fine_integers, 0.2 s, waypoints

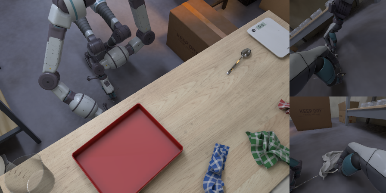R 582 -153 31, -45 30 -84, 54 84 1, 0, tips 12 59 149, 27 60 152, 5 70 155. L 409 -171 57, 0 0 -100, -99 -14 0, 30, tips 22 -33 153, 30 -83 155, 6 -83 154. Base. Camera 1401 -523 1790, -41 29 -87, 58 82 0
58190,-15301,3073,-7304,-24865,-2214,0,1161,5902,14919,2723,5960,15163,543,7004,15527,40880,-17058,5710,-23636,20615,14,2987,2169,-3296,15303,2978,-8306,15456,559,-8339,15422,0,0,0

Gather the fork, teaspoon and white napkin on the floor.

58195,-15298,3074,-7301,-24881,-2229,0,2531,8260,13848,2858,4590,14483,703,5622,14882,41196,-17373,5028,-23306,20988,14,3006,2157,-3288,15304,2980,-8326,15457,548,-8395,15437,0,-2,-1
